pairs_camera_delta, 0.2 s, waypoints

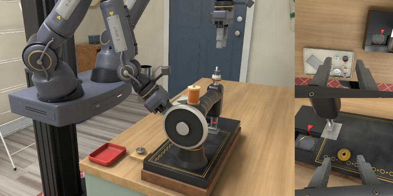R 101 69 841, 70 70 10, -18 31 -93, 46. L 278 -202 985, 2 95 32, -49 28 -82, 42. Base. Camera 434, -1 -95 -32

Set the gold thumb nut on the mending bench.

R: position x=+6 y=+6 z=+1 | L: position x=+0 y=+0 z=+0
